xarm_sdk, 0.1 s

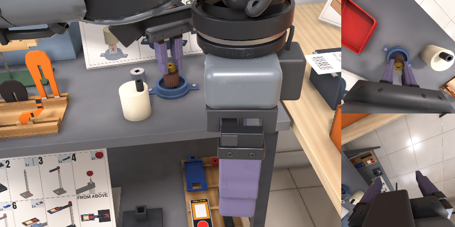R 519 -129 179, 0 0 -100, 0 -100 0, 94. L 399 268 64, 0 0 -100, -82 -58 0, 23. Base. Camera 503 -359 409, -14 79 -60, 99 12 -8
right.set_servo_cartesian([518.9, -128.8, 179.1, 180.0, 0.0, 0.0])
right.set_gripper_position(850)
left.set_servo_cartesian([399.3, 267.7, 64.0, 179.9, -0.1, -54.7])
left.set_gripper_position(209)
base.move(0.0, 0.0, 0.0)

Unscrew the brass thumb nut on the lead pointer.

right.set_servo_cartesian([518.5, -128.6, 179.0, 180.0, 0.0, 0.0])
left.set_servo_cartesian([399.3, 268.2, 64.0, 179.9, -0.1, -27.9])
left.set_gripper_position(1)
